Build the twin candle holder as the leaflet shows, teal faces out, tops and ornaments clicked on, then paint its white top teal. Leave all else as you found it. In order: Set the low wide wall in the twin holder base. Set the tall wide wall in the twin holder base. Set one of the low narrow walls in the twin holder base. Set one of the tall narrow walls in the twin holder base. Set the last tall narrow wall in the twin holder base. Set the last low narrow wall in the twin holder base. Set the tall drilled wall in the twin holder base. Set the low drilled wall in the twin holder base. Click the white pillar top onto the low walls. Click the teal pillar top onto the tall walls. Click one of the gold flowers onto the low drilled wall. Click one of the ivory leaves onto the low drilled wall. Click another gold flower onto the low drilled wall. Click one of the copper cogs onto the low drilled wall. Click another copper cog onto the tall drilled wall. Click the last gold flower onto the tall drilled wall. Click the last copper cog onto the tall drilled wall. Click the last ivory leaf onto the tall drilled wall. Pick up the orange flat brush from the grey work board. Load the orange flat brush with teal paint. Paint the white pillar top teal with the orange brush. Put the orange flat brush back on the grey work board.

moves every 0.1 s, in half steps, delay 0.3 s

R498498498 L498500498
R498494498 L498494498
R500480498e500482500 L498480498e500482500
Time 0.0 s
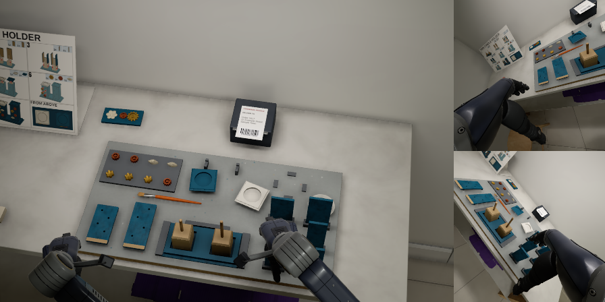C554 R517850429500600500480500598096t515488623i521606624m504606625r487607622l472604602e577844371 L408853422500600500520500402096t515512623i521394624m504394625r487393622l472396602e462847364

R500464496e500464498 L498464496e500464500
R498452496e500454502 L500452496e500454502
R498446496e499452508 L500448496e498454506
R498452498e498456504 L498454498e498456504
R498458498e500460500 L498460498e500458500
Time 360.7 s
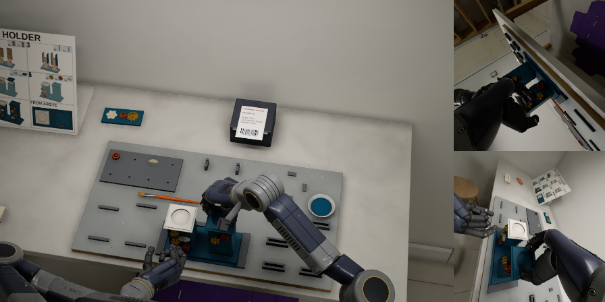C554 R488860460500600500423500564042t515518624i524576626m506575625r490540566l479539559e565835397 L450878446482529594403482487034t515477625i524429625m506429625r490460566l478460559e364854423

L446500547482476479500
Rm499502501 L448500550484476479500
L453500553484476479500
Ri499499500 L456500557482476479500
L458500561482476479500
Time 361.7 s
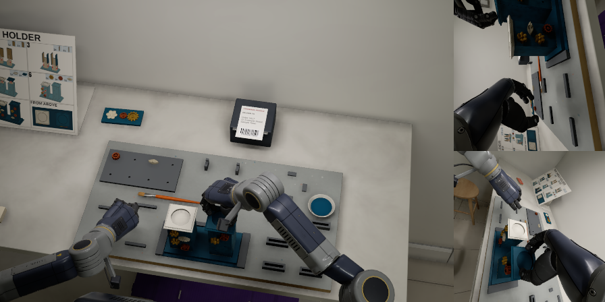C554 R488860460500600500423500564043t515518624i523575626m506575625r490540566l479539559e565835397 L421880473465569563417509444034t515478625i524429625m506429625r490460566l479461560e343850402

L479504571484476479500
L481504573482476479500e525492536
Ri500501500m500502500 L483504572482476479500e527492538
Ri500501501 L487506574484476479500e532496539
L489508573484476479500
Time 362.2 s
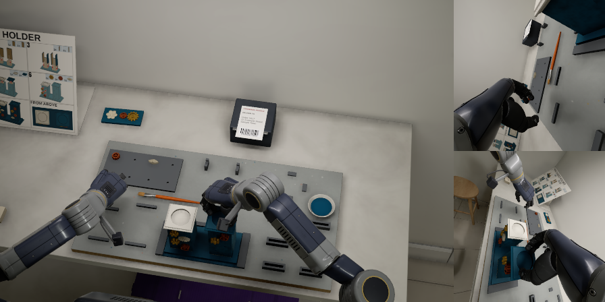C554 R488860460500600500423500564042t515518624i523574625m506575625r490540566l479539559e565835397 L414882492469585542435513425034t515478625i524429625m506429625r490460566l479461560e346850408

L491506573484474479500
Rm500501501 L493508574484474479500
L497510574484476479500
Ri501501500m500500501 L499512573484476481500e559486546
L504514566484478481500
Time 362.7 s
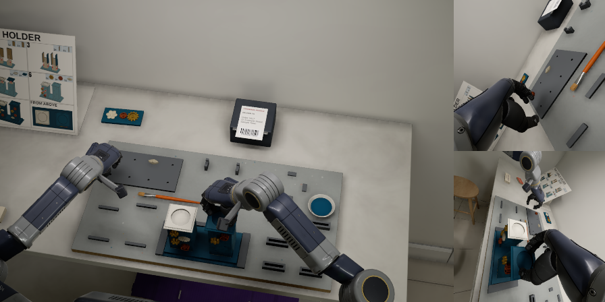C554 R488860460500600500423500564043t515518624i523575625m506576625r490540566l479539559e565835397 L410885511481596520458510410034t515478625i524429625m506429625r490460566l479461560e355848419

Rt503496500 L509514559487480482500
L508512545492484487500
L507508529495488493500
Rm500500501 L505504513497494496500
Rt503497501i499500500
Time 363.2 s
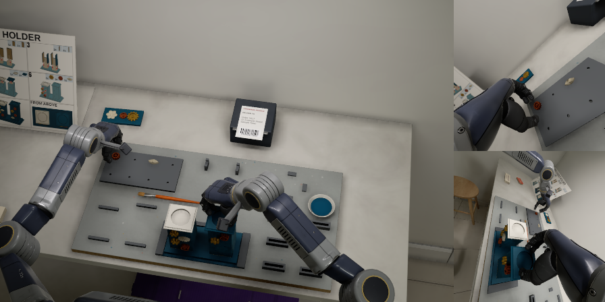C554 R488860460500600500423500564043t515518624i524576625m506576625r490540566l479539559e565835397 L412889529497600502479502402034t515478625i524429625m506429625r490460566l479461560e372845431

hold
Rt503498501
hold
hold
L500516498
Rm500499500 L498530498
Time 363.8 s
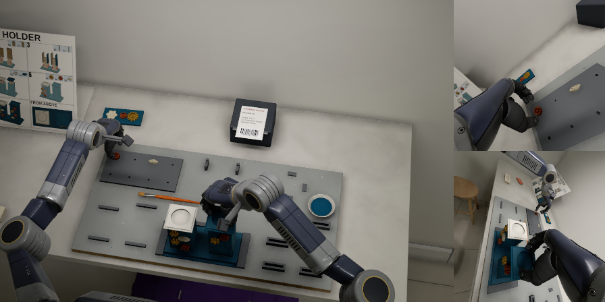C554 R488860460500600501423500564043t515518624i523576625m506576625r490540566l479539559e565835397 L412890532500600500482500402034t515478625i524429625m506429625r490460566l479461560e378844434

L498534498
L500530498
Rt502498500 L502516498
L502504498
Ri501500500
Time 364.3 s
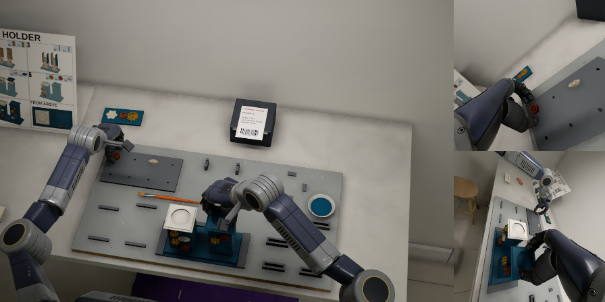C554 R488860460500600501423500564043t515518624i523576625m506576625r490540566l479539559e565835397 L412896532500600500482500402034t515478625i524429625m506429625r490460566l479461560e378847433

Rt502499501
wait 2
Rt502499501m500498501 Lt500494500i500505500m500505500
hold
Li500505500m500505500
Rm501497500 Lt500493500i500505500m500505500
Li500505500m500505500
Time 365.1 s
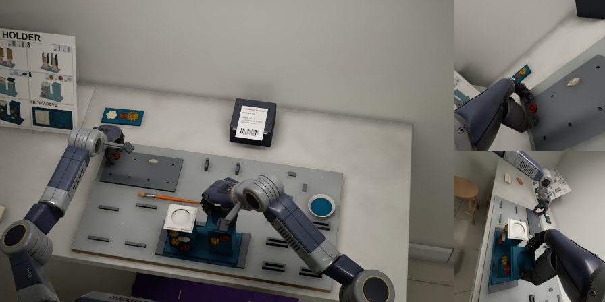C554 R488860460500600500423500564043t515518624i524575625m506576625r490540566l479539559e565835397 L412897532500600500482500402032t515477625i524430625m506429625r490460566l479461560e378848433

Lt500493499i500505500m500505500
Lt501492499i500506500m500505500
Rm500498500 Lt501495499i500501500m500501500
Lt501493498i499502499m500502499r500500499l500500499
Rm499498500 Lt501489497i499504498m500503498r500500497l500500498
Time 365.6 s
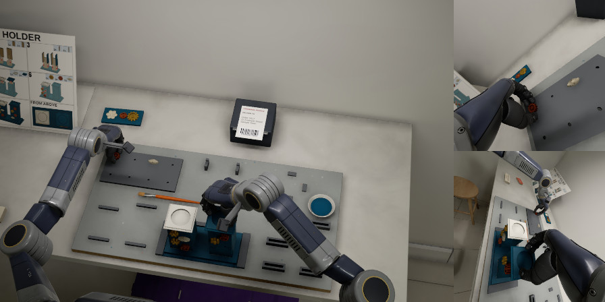C554 R488860460500600501423500564042t515518625i524575625m507575626r490540566l479539559e565835397 L412897532500600500482500402018t514471625i524438626m506438625r490460566l479461560e379848433

Lt501486496i499506498m500505497l501500497
Lt501487496r500500497
Rt502499500 Li499507498m500505498r500500497l501499497
Lr500500497
Lr500500497l500500498
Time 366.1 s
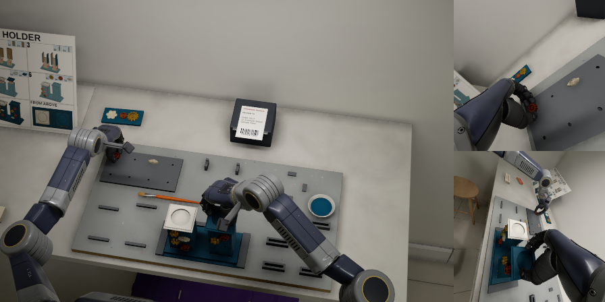C554 R488860460500600500423500564042t515518625i524575625m506575625r490540566l479539559e565835397 L412897532500600500482500402015t515469625i524438626m506439625r490460564l479461558e378848433

Lr500500497l500500498
hold
Lt501490497l501501500
Ll501501500
Rm500499500
Ll501501500
hold
Rt502500501 Lt501491498i499506498
Ri499500500
hold
Ri499499500
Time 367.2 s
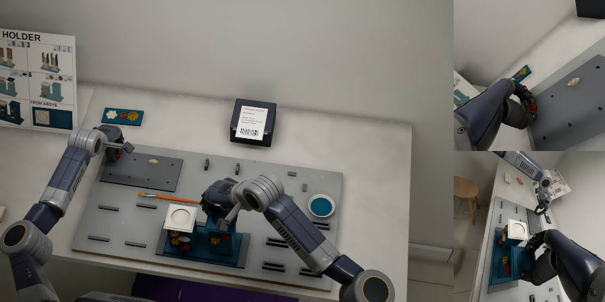C554 R488860460500600500423500564042t515518624i524576625m506575625r490540566l479539559e565835397 L412897532500600500482500402015t515469624i524439625m506439625r491460559l480462554e378848433

hold
hold
Ri501500500 L500488498
L500476498
Rt502499500 L502470500
L502474500
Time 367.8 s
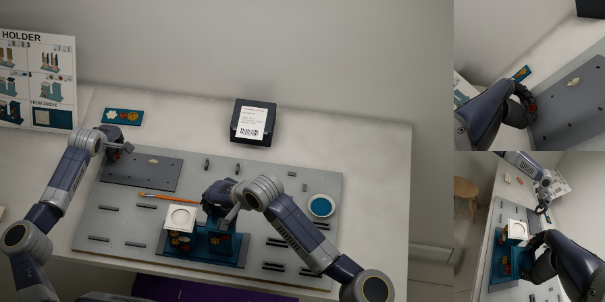C554 R488860460500600500423500564042t515519625i523575625m506575625r490540566l479539559e565835397 L412897532500600500482500402015t515469624i524439625m506439625r491460559l480462554e379848433

hold
L502496498
hold
hold
L499496486507506503500e476500490
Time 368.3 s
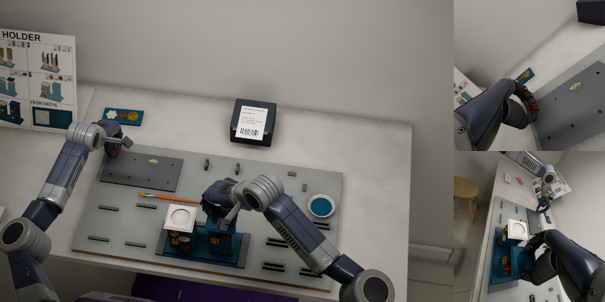C554 R488860460500600500423500564042t515518624i524575625m506575625r490540566l479539559e565835397 L412891532500600500482500402015t515469625i524439625m506439625r491460559l480462554e378846434

Rm500500501 L500490469514512508500
L500486455519516513500
L502486445521520516500
Rt503499501 L509488439523522516500
Ri500500501 L515492436525522516500
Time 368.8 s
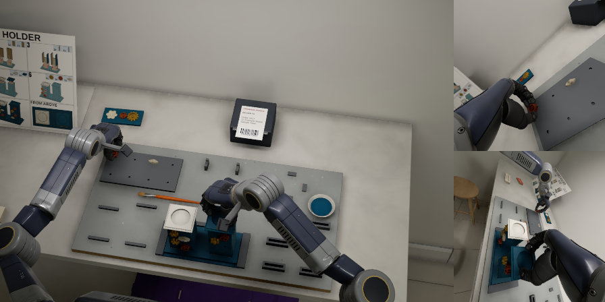C554 R488860460500600500423500564042t515518624i524575625m506575625r490540566l479539559e565835397 L412890528496600507476506403015t515469625i524439625m506439625r491460559l480462554e372846431

L517494436526522518500e455520455
L517494436524522518500e462516458
L519496436523522516500e466520458
Ri499501499 L521498435523522516500e472526456
Rm500501500 L522498433524522518500e476528456
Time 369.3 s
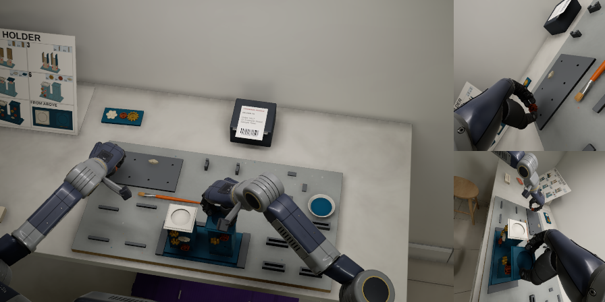C554 R488860460500600500423500564042t515518625i524575626m506575626r490540566l479539559e565835397 L414887512484593533455523414015t515469625i524439625m506439625r491460559l480462554e357852418

L524498432526522518500e479530455
L524500434525520516500e483532454
Ri501500500 L526500434523520516500
L528500432524522518500
L528502432526522518500
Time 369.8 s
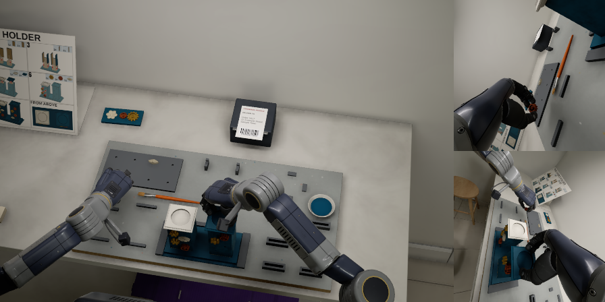C554 R488860460500600500423500564042t515519624i523576625m506575625r490540566l479539559e565835397 L420886495479579558434532432015t515469625i524439625m506439625r491460559l480462554e349859405

L532502433526522518500
L534502431524522518500
L536502430523522516500
L538502430525522516500
L542504429526522518500e505524452
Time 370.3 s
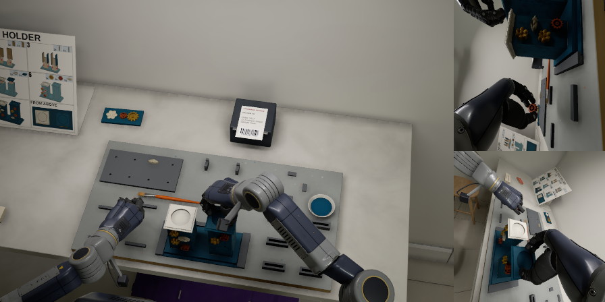C554 R488860460500600500423500564042t515519624i524576625m506575625r490540566l479539559e565835397 L428885477482559579417533456015t515469625i524439625m506439625r491460559l480462554e347869391

Rt502498500 L546504430524522518500
L552502429523522516500
L556504429525520516500
L565504431526520518500e516516497
L574504436526522518500e516510534
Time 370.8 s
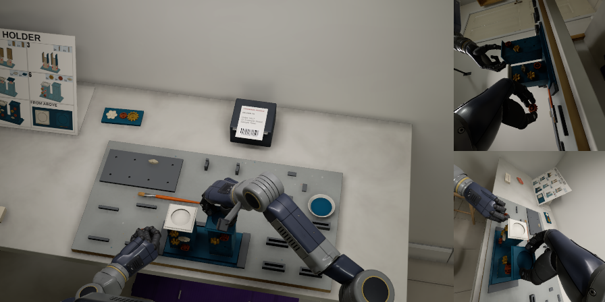C554 R488860460500600500423500564042t515519624i524576625m506575625r490540566l479539559e565835397 L440885458492537593405526481015t515469625i524439625m506439625r491460559l480462554e348877377

Rt503498501 L583506444523522516500
Ri499499501 L589506455521520514500
L597502472521518514500
Rm500501501 L600502490519516513500e581552522
L593502509514512510500e585552507
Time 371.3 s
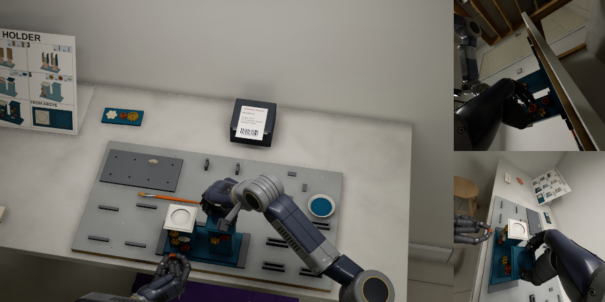C554 R488860460500600500423500564042t515519624i524576625m506575625r490540566l479539559e565835397 L461885441507514599401513505015t515469625i524439625m506439625r491460559l480462554e354883378

L582502524509510506500e581544499
L560502526505508503500
L537502522502504502500
L516500521
Ri500500499 L506498519
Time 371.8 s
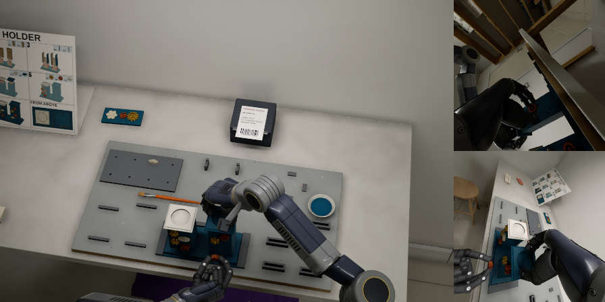C554 R488860459500600500423499564042t515519624i524575626m506575625r490540566l479539559e565835397 L486885442518501598402501518015t515469625i524439625m506439625r491460559l480462554e375897383

Rt503497500
hold
L498500500
hold
hold
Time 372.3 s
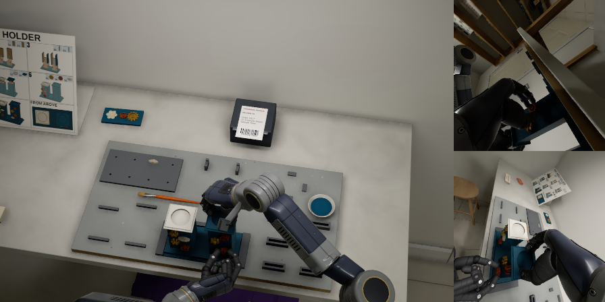C554 R488860460500600500423500564042t515518624i524575625m506575625r490540566l479539559e565835397 L490885446519501598402501519015t515469625i524439625m506439625r491460559l480462554e381899383

Rt503498501 L498500502502498500500
L499502504
L499502504500498500500
L499502506
L501500508
L501500508
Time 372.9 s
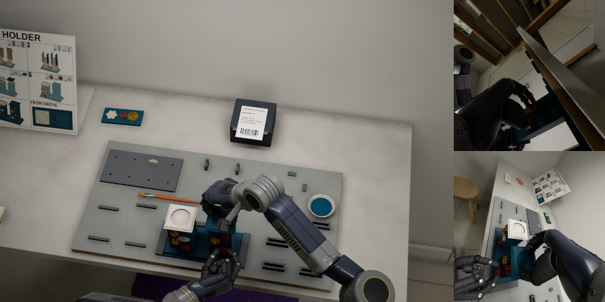C554 R488860460500600501423500564042t515519624i524575625m506575625r490540566l479539559e565835397 L489886447518500598402501518015t515469625i524439625m506439625r491460559l480462554e381899382

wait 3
Rt503498501 Lt501495499i499503499m500502499l500500501
L498500502t500501500i500501500m500501500l500500501
L496500503t500502500i500498500m500498500l501500500
L496500501t500503500i500497500m500497500l500500499
Rm499501501 L495500497t500503500i500496500m500496500
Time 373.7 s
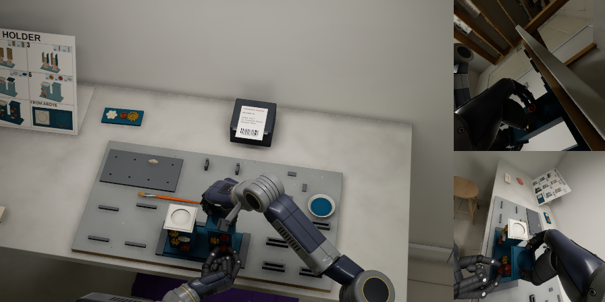C554 R488860459500600500423500564042t515519624i524575625m506576625r490540566l479539559e565835397 L490886448518500598402501518015t515470625i524439625m506439625r491460559l479462554e382899382

L496500489t500504500i500495500m500495500r500500502l500500501
L495500485i500495500m500495500
Rt503497501 L497500486i500497500m500497500r499499504l500499504
Rm500501501 L499498492r500500504
Lt501500500r500500504l500500502
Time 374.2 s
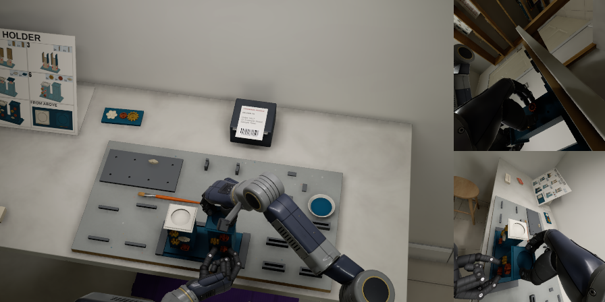C554 R488860459500600500423500564042t515519624i524575625m506575625r490540566l479539559e565835397 L489886447518500598402501518025t514474625i524434625m506434625r491460559l479462554e381899382

L500500498r500500502l500500502
Lr500500502
Lt500494500i500504500m500503500l500499502
Rt502497501 Li500505500m500504500
Lt500494500i500505500m500504500
Lt500495500i499505500m500504500
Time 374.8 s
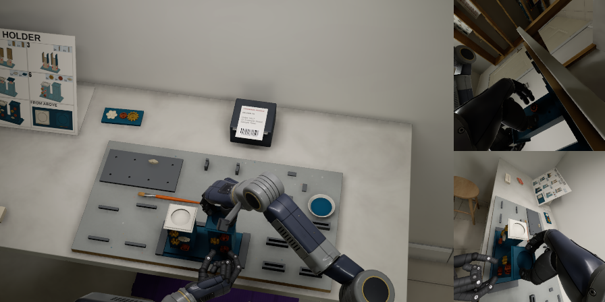C554 R488860459500600500423500564042t515519625i524575625m506575625r490540566l479539559e565835397 L488886446518500598402501518028t515475625i524432625m506432625r490460565l478461559e380899382

Rt502496500 Lt500495500i500505500m500504500
Lt500495500i500505500m500504500
Lt500495500i500505500m500504500
Lt500495500i500505500m500504500
Lt500495500i500506500m500504501
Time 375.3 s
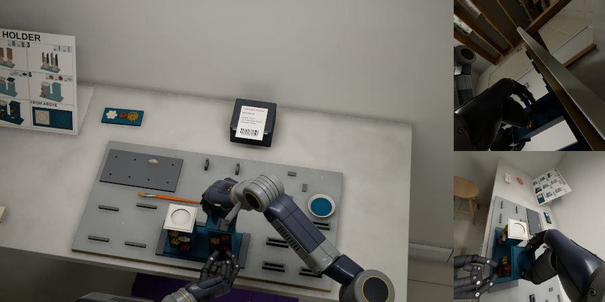C554 R488860459500600500423500564042t515519625i524575625m506575625r490540566l479539559e565835397 L488886446518500598402501518012t515466625i524440625m506438625r490460566l478461560e380899382

Lt500494500i500506500m500504501
Lm500505500
L503500504m500506499
L505500507t500495498i499504499m500503499l500500499
L506500509t501491497i498505498m500503498r500499498l500500498
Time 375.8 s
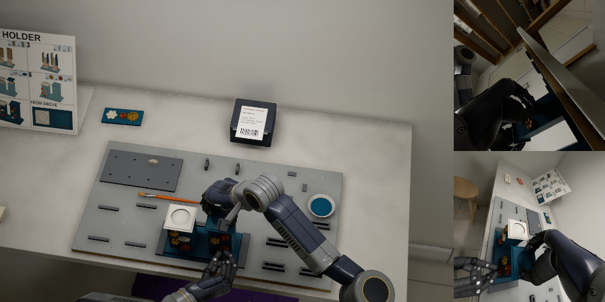C554 R488860460500600500423500564042t515518624i524575625m506575625r490540566l479539559e565835397 L488886446518500598402501518000t515459625i524448626m506444626r490460566l478461560e380899382

L504500511t502484494i498508497m499506497r500500497l501500497
L501500516t502482493
L502500520r500500497l501499497
L502500522r500500497
L500500524l500500498
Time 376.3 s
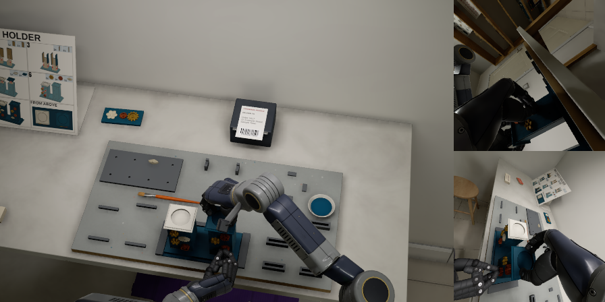C554 R488860459500600501423500564042t514519624i524575625m506575625r490540566l479539559e565835397 L489885446518500598402501518000t514459625i524451625m506450624r490460563l479461557e382899382

Lr500500497l500500498e508502499
Rt504496501m501501500
Lt502481493r499499497l500499498
L498502523502498502500
hold
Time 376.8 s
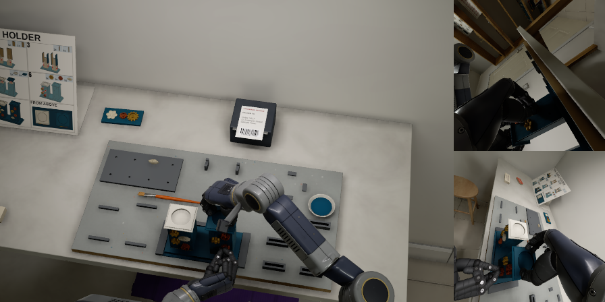C554 R488860459500600501424499564042t514519624i524575625m506576625r490540566l479539559e565835397 L490885447518501598402501518000t514460625i524453625m505451624r491460559l479460554e382900382

Rt505496501 L498502521r500499499l500499498
L497502517
L496500511
L497500505r500499499
Rm500500501 L497502505
L498502502
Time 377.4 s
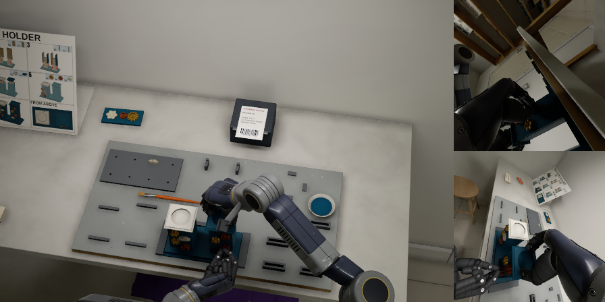C554 R488860459500600500423500564042t514519624i524575625m507576625r490540566l479539559e565835397 L490885447518501598402501518000t514460625i524453625m505451624r490458557l478458551e382900382

L498502500
Lr500499500
L500500498
L499500496
L499500492
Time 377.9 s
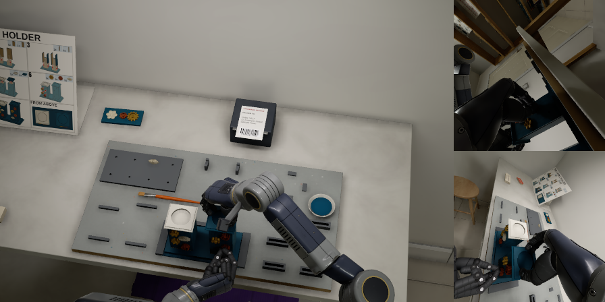C554 R488860460500600500423500564042t515518624i524575625m507575625r490540566l479539559e565835397 L489885447518500598402501518000t514458625i524452625m505451624r490457556l478458551e382900382

L497500486t502490497i498503499m500501499
Rm499501501 L496500476t502489496i498504498m500502498l500500501
L495498472i498504498r500501501
L496498480i498505498
L499500492t502486494i498507497m500505498
Rt505497501 Lr499499499
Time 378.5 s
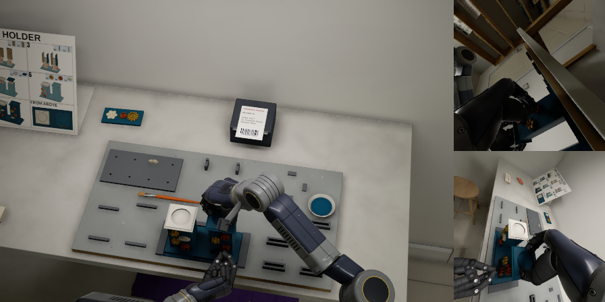C554 R488860460500600500423500564042t515518624i524575625m507575625r490540566l479539559e565835397 L489886444518500598402501518000t515456624i524450626m506449624r490457556l478458551e380899381

Rm499502501 Lt502490496i499506498m500503499r499499498l500500499
Lt501497499i499502499m501500500
Li499501499m500499500r500501501l501501501
L498500500t500497499l501500501
L482498499495494495500t500502500i500497501m500496501r500501504l501501503
L463498497488490492500t500512500i502489501m500489501l500501503
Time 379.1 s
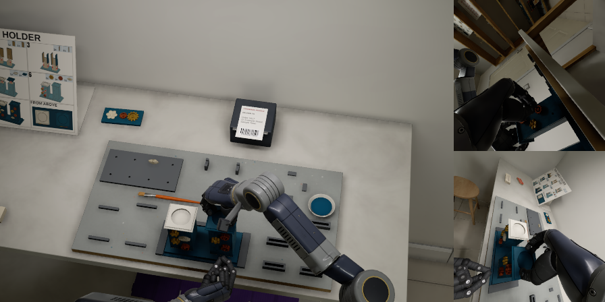C554 R488860459500600500423500564042t515519624i524575625m506575625r490540566l479539559e565835397 L488885441518500598402500518000t515456624i524450626m506449624r490457556l478458551e379899381

Rm500501501 L444498496482484489500t500518500i501485501m500485501r500502507l501502506
L431496499477480484500t500516500i500484500m500488500l500501503
L423494502474478482500i499492499r500501505e453478488
L422494506475478484500l500500502e456478484
L425492510475478484500e458478483
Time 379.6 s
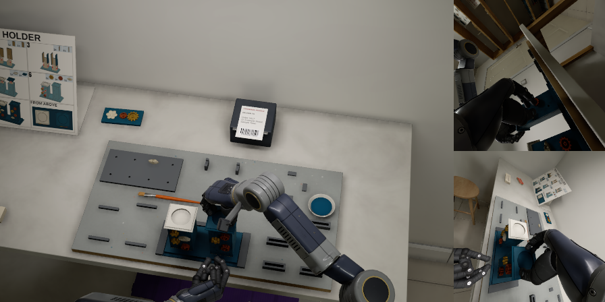C554 R488860460500600500423500564042t515519624i524575625m506575625r490540566l479539559e565835397 L480885441511507599401507510011t515466624i525440626m506438625r490459561l478460555e374896382

L426492516474478482500r500500501e462478481
Rm500502501 L425490524474478482500l501500501e465480478
L428490530477478484500
Rt504497501 L432490539477478484500
L435490547475478484500
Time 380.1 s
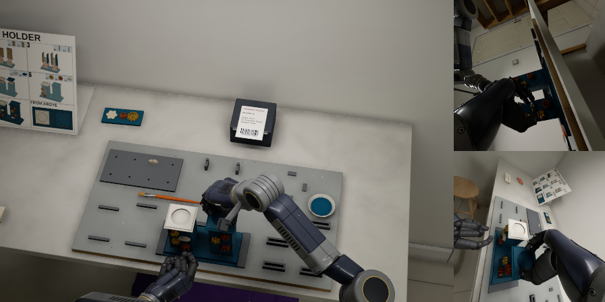C554 R488860460500600500423500564042t515518625i524575625m506575625r490540566l479539559e565835397 L459884443494530595404523487028t515475624i524432625m506432625r490460566l478461559e362890378

L443488553474478482500
L450488558476478482500
Rt504496500 L457490567475478484500
L464492572475478484500
L471492575477478484500
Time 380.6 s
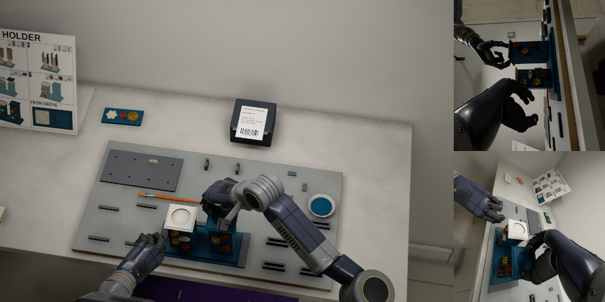C554 R488860460500600500423500564042t515519625i524575625m506575625r490540566l479539559e565835397 L440882454483554583414532461028t515475624i524432625m506432625r490460566l479461559e357887375

Rm501502501 L478492579477478484500
L487492582476478482500
L491494583476478482500
Rt503497501m500503501 L497496582476478482500e519460582
Rt503498501 L501498583477478484500e523456579
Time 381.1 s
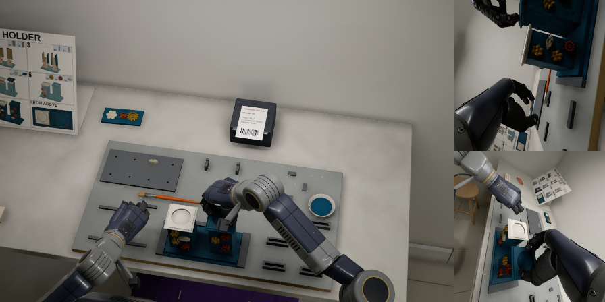C554 R488860460500600501423500564042t515518624i524575625m506575625r490540566l479539559e565835397 L430881473478574563429532437028t515475624i524432625m506432625r490460566l479461559e363887390

L507500584479478484500e530458572
L511504583478478482500
L513508581476480482500
L517512580477480484500
L519516580477478484500
